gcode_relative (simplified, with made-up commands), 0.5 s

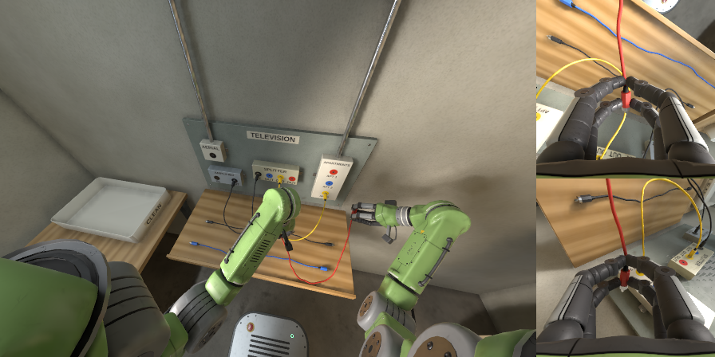R 513 -262 222, 37 60 -70, -6 77 63, 0, tips 18 -5 146, 18 5 146, -18 9 146, -18 -15 145. L 404 17 213, 19 0 -98, -39 92 -8, 0, tips 18 7 147, 18 -8 147, -18 -11 146, -18 13 146. Base. Head 9 48. Camera 111 10 824, 66 11 -74, 16 -99 0

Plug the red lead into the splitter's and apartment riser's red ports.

T1 G91 G1 X35.2 Y69.9 Z77.4 A22.9 B3.0 C13.7 S0.0
T2 G91 G1 X100.5 Y-19.0 Z30.9 A-3.6 B5.2 C-22.5 S0.0
